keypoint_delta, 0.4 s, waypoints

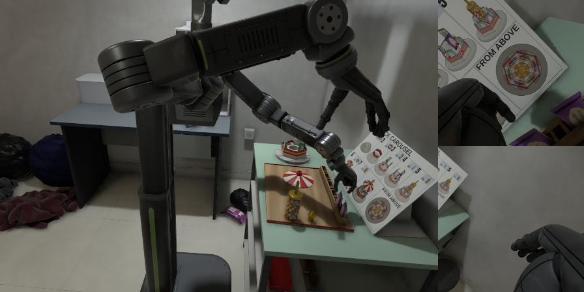R 250 199 491, 0 100 0, 100 0 -4, 81, tips 13 -10 103, 18 89 104, 3 90 105, -11 90 102, -24 88 86. L 498 618 886, -3 100 0, -99 -3 11, 21, tips 13 -16 105, 13 -63 105, 6 -37 62, -8 -34 55, -18 -33 50. Base. Camera 720, 2 45 89, 100 -5 0

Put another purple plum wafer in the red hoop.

L499526498510500502488500505t500492500i500508500m500500499r500500500l500500500 B500500500
